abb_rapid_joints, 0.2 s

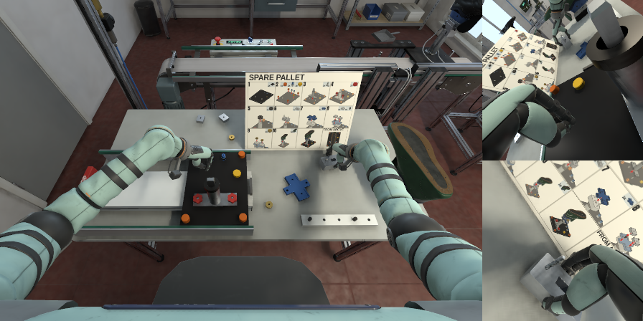R joints 28 23 1 48 56 -52 -20, 552 -358 24, 1 0 -100, 97 26 1, 38, tips 13 13 105, 17 64 105, 4 64 105. L joints 29 34 -38 91 76 -68 -5, 459 118 120, 0 0 -100, -50 86 0, 0, tips 11 -38 99, 19 -39 104, 2 -39 103. Torso joints 377. Base. Head 0 54. Camera 76 0 718, 57 0 -82, 0 -100 0
T_ROB_R: MoveAbsJ [28.4,23.0,0.8,48.4,55.7,-51.7,-19.6], vmax, fine, tool0;
T_ROB_R: g_MoveTo 38.3;
T_ROB_R: Set_thumb [12.8,12.8,104.6];
T_ROB_R: Set_index [17.4,63.6,105.2];
T_ROB_R: Set_middle [3.7,63.8,104.9];
T_ROB_L: MoveAbsJ [29.4,33.5,-37.7,91.0,76.2,-68.4,-4.9], vmax, fine, tool0;
T_ROB_L: g_MoveTo 0.0;
T_ROB_L: Set_thumb [11.3,-37.7,99.4];
T_ROB_L: Set_index [19.1,-39.3,104.5];
T_ROB_L: Set_middle [2.4,-38.9,103.5];
Set_torso [377.2];
Set_base [0.0,0.0,0.0];
Set_head [0.1,54.3];

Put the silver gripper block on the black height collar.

T_ROB_R: MoveAbsJ [28.5,23.1,0.8,48.4,55.7,-51.8,-19.5], vmax, fine, tool0;
T_ROB_R: g_MoveTo 23.3;
T_ROB_R: Set_thumb [14.0,35.5,99.6];
T_ROB_R: Set_index [17.0,48.8,102.3];
T_ROB_R: Set_middle [3.9,56.2,103.1];
T_ROB_L: MoveAbsJ [29.4,33.6,-37.7,91.0,76.2,-68.4,-4.9], vmax, fine, tool0;
T_ROB_L: Set_thumb [11.3,-29.7,101.5];
T_ROB_L: Set_index [20.7,-41.6,105.4];
T_ROB_L: Set_middle [3.7,-41.3,104.7];
